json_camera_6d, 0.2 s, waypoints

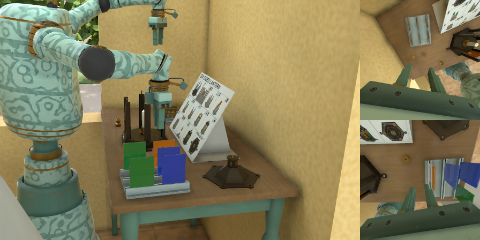R -72 14 1275, -2 95 30, 42 28 -86, 24. L -108 -380 1825, -3 96 29, -40 25 -88, 43. Base. Camera 1336, 2 -96 -29
{"right": {"position": [-0.072, 0.014, 1.275], "rotation": [0.907, -0.106, 0.408, 0.421, 0.280, -0.863], "gripper": 0.024}, "left": {"position": [-0.108, -0.380, 1.825], "rotation": [0.914, 0.141, -0.380, -0.405, 0.253, -0.879], "gripper": 0.043}, "base": [0.000, 0.000, 0.000]}

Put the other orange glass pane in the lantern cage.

{"right": {"position": [-0.055, 0.035, 1.248], "rotation": [0.954, -0.068, 0.292, 0.299, 0.291, -0.909], "gripper": 0.024}, "left": {"position": [-0.108, -0.379, 1.825], "rotation": [0.914, 0.141, -0.380, -0.405, 0.253, -0.879], "gripper": 0.043}, "base": [0.000, 0.000, 0.000]}
